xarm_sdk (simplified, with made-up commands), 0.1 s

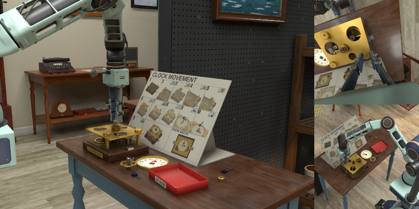R 525 257 109, 1 1 -100, -6 100 1, 24. Base. Camera -32 -847 395, 55 81 -19, 83 -56 1
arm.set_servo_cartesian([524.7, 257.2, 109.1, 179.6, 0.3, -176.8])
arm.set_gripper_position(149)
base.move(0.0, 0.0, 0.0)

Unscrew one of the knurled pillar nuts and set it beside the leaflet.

arm.set_servo_cartesian([524.7, 257.2, 114.1, 179.6, 0.3, -176.9])
arm.set_gripper_position(119)
base.move(-0.1, 0.0, 0.0)
